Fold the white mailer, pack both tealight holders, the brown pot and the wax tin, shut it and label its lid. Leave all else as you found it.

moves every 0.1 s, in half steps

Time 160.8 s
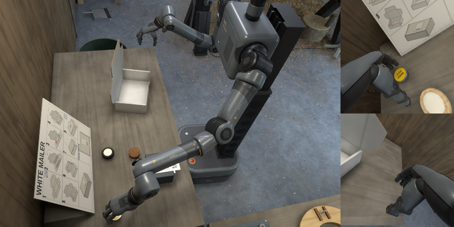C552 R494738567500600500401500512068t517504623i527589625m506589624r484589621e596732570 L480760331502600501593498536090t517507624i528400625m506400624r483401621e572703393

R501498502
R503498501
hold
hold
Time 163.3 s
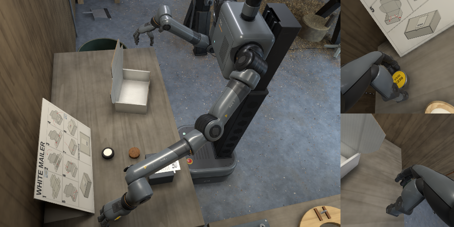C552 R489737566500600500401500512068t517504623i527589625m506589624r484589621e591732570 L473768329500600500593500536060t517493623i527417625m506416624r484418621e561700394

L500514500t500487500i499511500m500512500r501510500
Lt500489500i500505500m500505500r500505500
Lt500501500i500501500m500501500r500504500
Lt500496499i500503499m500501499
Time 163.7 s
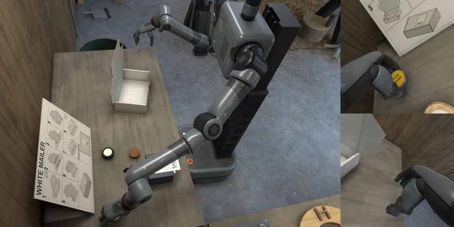C552 R489738567500600500401500512068t517504623i527589625m506589624r484589621e591732570 L473769329499600500593501536047t517487624i526423625m506423625r485428621e559700394

Lt500489499i500506499m500504499
Lt501484498i499509499m500505499
hold
Lt501485498i499511499m500507499r500502500
Lt501485498m500508499
hold
L504504500
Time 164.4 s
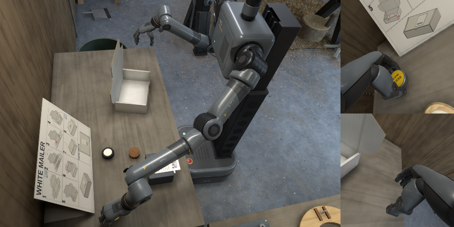C552 R489738567500600500401500512068t517504623i527589625m506589624r484589621e591732570 L472769329499600500593501536044t517485623i526424625m506424625r485431621e559700394

L504492500
L503474501
L499436498
L500408504
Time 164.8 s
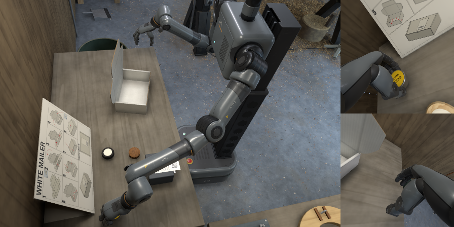C552 R489738566500600500401500512068t517504623i527589625m506589624r484589621e591732570 L473762329500600500593500536044t517485623i526424625m506424625r485431621e563701393

L503412528500504500500
L504432556500508500500
L503462582500510500500
L503484598502514499500
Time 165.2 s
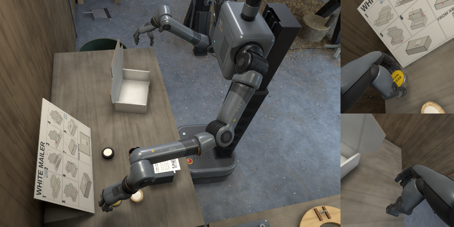C552 R489737566500600500401500512068t517504623i527589625m506589624r484589621e591732570 L474747339500600499595501532044t517485623i526424625m506424625r485431621e574707391

L506496606502516499500
L504496607503516501500
L504496607503514501500
L504496607502514499500
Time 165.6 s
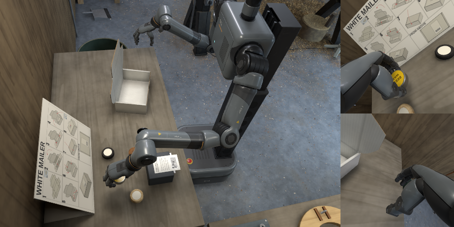C552 R489737566500600500401500512068t517504623i527589625m506589624r484589621e591732570 L475746362500600499598501521044t517485623i526424625m506424625r485431621e582714396

L505498609502516499500
L506496606502516499500
L505494605502516499500
L505494605502516499500
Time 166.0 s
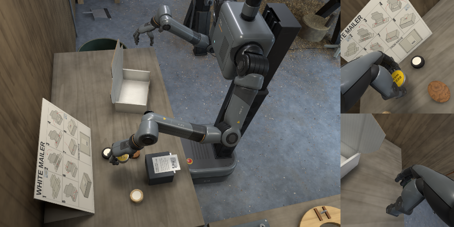C552 R489737566500600500401500512068t517504623i527589625m506589624r484589621e591732570 L476746385500600500600500510044t517485623i526424625m506424625r485431621e586719400

L504496607500516500500
L504496607500514500500
L505496605502514499500t502484498
L503494606503516501500
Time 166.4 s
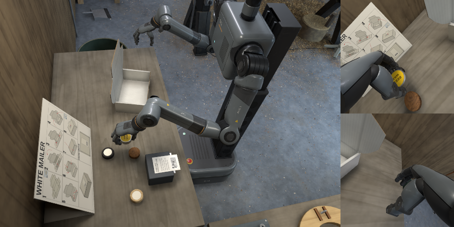C552 R489737566500600500401500512068t517504623i527589625m506589624r484589621e591732570 L477745408500600499600500499044t517485624i526424625m506424625r485431621e587723405

L503494606501516502500
L505494605500516500500
L505494605502516499500
L506494606502514499500
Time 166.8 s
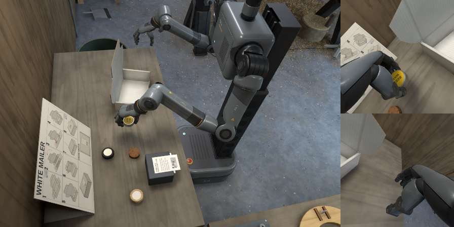C552 R489737566500600500401500512068t517504623i527589625m506589624r484589621e591732570 L478744431500600500599500487044t517485624i526424625m506424625r485431621e585725411

L506496606500514500500
L505494605500516500500
L505494605502516499500
L505494605502516499500
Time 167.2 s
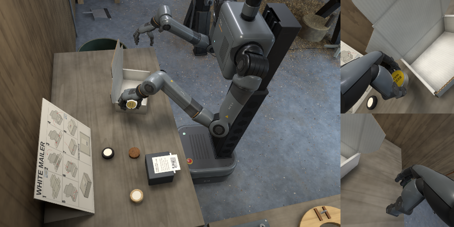C552 R489737566500600500401500512068t517504623i527589625m506589624r484589621e591732570 L479743454500600500597500476044t517485624i526424625m506424625r485431621e581727417

L504496607501516502500
L505496597501514502500
L504496561
hold
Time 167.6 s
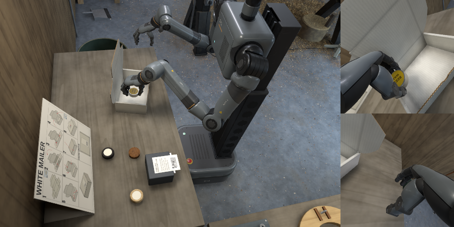C552 R489738567500600500401500512068t517504623i527589625m506589624r484589621e591732570 L480742473500600500594500467044t517485624i526424625m506424625r485431621e576727424

hold
hold
hold
L500514500
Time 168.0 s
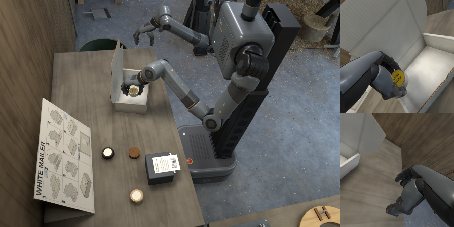C552 R489737566500600500401500512068t517504623i527589625m506589624r484589621e591732570 L480742473500600500594500467044t517485624i526424625m506424625r485431621e576727424

L500532500
L500560500
L499580498
L502586499
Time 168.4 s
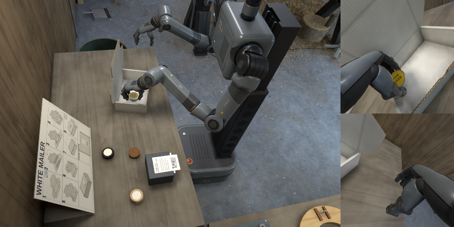C552 R489737566500600500401500512068t517504623i527589625m506589624r484589621e591732570 L480754473500600500594500467044t517485624i526424625m506424625r485431621e579729424

L503578501
L501558502
L500538500
L500524500
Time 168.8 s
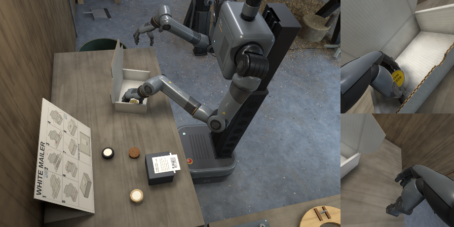C552 R489737567500600500401500512068t517504623i527589625m506589624r484589621e591732570 L480767473500600500594500467044t517485624i526424625m506424625r485431621e582730425

L502518499
hold
L502504499
hold
hold
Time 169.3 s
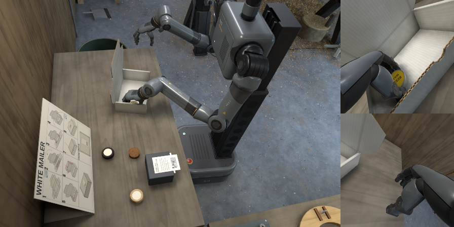C552 R489738567500600500401500512068t517504623i527589625m506589624r484589621e591732570 L480769473500600500594501467044t517485624i526424625m506424625r485431621e583730425

L500500500500500500500
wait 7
Lt501488499i500506499m500505499
Lt500497500i500502500m500501500
Lt500501500i500499500m500499500r500499500
Lt500501500i500499500m500498500r500498500
Lt500502500i500498500m500498500r500497500
Lt500502500i500498500m500497500r500497500
Lt500506500i501493500m500493500r499492500
Lt500510500i501489500m500486500r499485501
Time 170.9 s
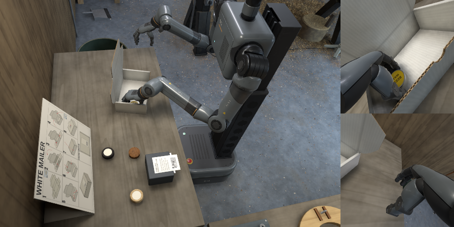C552 R489737566500600500401500512068t517504623i527589625m506589624r484589621e591732570 L480769473499600501594501467056t517491624i527418625m506419625r485424621e583730425

Lt500513500i501485500m500480499r498482501
Lt500515500i501485500m500475498r498482500
L500500500t500510500i501489500r499485499
Lm500496500r499491499
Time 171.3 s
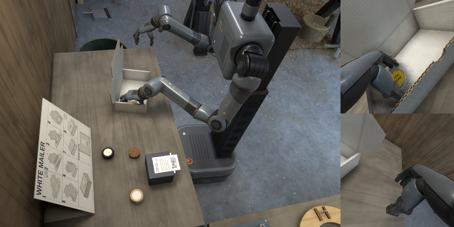C552 R489738566500600500401500512068t517504623i527589625m506589624r484589621e591732570 L480769473500600501594501467093t517507624i528401625m506393623r483402621e583730425

L500496500m500505501
L500486500m500507501
L500468500499500498500
L499434498
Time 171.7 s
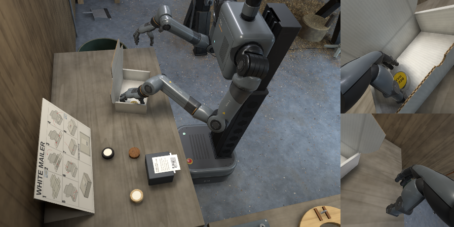C552 R489737566500600500401500512068t517504623i527589625m506589624r484589621e591732570 L480764473500600500594500467090t517507624i528400625m506400624r483400621e582730425

L500406496
L502394487
L503406470500498500500
L507444438500494500500
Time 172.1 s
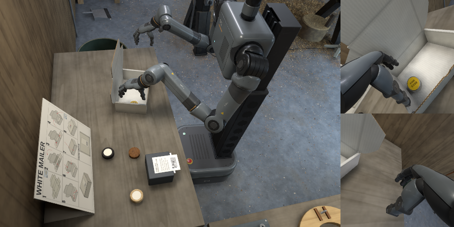C552 R489738567500600500401500512068t517504623i527589625m506589624r484589621e591732570 L481744468499600500595501468090t517507624i528400625m506400624r483400621e578728422

L510482405499492498500
L513502390499492498500
L513506390500492500500
L512506392500490500500
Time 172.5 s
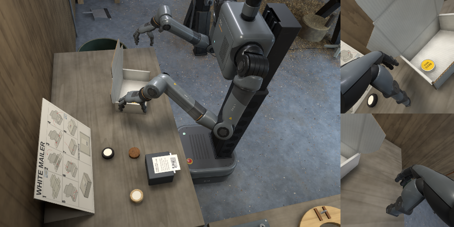C552 R489737566500600500401500512068t517504623i527589625m506589624r484589621e591732570 L483743445500600500597500474090t517507624i528400625m506400624r483400621e585727414

L512506392500490500500
L511506391500492500500
L513506390499492498500
L512506392499490498500
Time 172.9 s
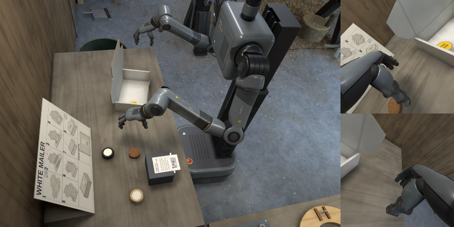C552 R489737566500600500401500512068t517504623i527589625m506589624r484589621e591732570 L486745422500600500598500480090t517507624i528400625m506400624r483400621e593724406

L511506391500490500500
L513508390500490500500
L514506391500490500500
L514506391500490500500
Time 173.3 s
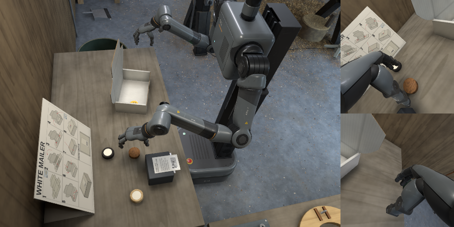C552 R489737566500600500401500512068t517504623i527589625m506589624r484589621e591732570 L488746398500600501599500488090t517507624i528400625m506400624r483400621e598721400

L512506392499492498500
L512506392497492499500
L513506390498490501500
L514508391500490500500
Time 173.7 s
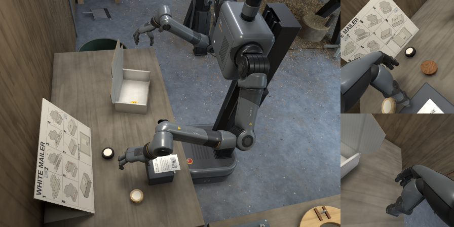C552 R489738567500600500401500512068t517504623i527589625m506589624r484589621e591732570 L491747374500600500600500494090t517507624i528400625m506400624r483400621e599717395

L514506391500490500500e490484483
L512508392500490500500
L512518399497492499500
L508552432497494499500
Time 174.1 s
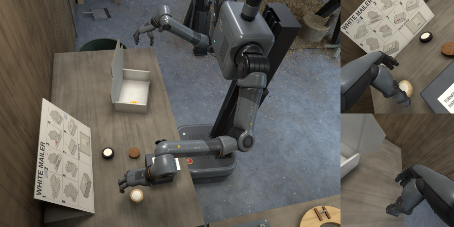C552 R489737566500600500401500512068t517504623i527589625m506589624r484589621e591732570 L493750352500600500600500500090t517507624i528400625m506400624r483400621e596713391

L506574464
L503554489
hold
hold
